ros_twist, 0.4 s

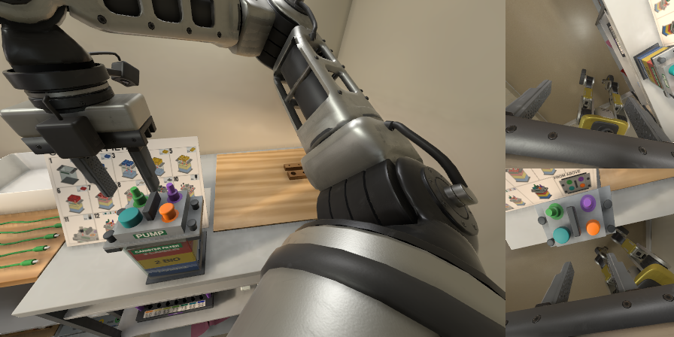R 346 -111 333, 0 0 -100, -70 -71 0, 51. L 362 179 418, 0 0 -100, 0 -100 0, 110. Base. Head -54 38. Camera 91 -70 506, 46 -64 -61, -81 -59 0

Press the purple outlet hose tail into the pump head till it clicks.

right_twist: {linear: {x: -0.026, y: 0.036, z: 0.001}, angular: {x: 0.00, y: 0.00, z: 0.00}}
right_gripper: {position: 0.051}
left_twist: {linear: {x: 0.000, y: 0.000, z: 0.000}, angular: {x: 0.00, y: 0.00, z: 0.00}}
left_gripper: {position: 0.110}
cmd_vel: {linear: {x: 0.000, y: 0.000}, angular: {z: 0.000}}
head: {pan: 0.00, tilt: 0.00}
